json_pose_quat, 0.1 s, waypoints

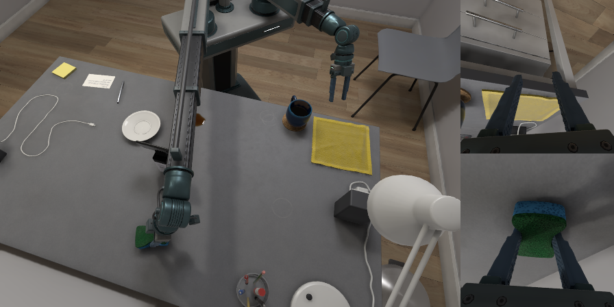R 767 -682 22, -17 -41 -90, 93 -37 0, 43. L 613 187 31, 48 -16 -86, 31 95 0, 45. Camera 1002 -544 796, -42 24 -87, 48 88 0
{"right": {"position": [0.767, -0.682, 0.022], "rotation": [0.126, 0.807, 0.545, -0.190], "gripper": 0.043}, "left": {"position": [0.613, 0.187, 0.031], "rotation": [0.257, 0.152, 0.953, -0.043], "gripper": 0.045}}

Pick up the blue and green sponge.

{"right": {"position": [0.768, -0.683, 0.022], "rotation": [0.126, 0.807, 0.545, -0.189], "gripper": 0.041}, "left": {"rotation": [0.251, 0.152, 0.955, -0.042]}}
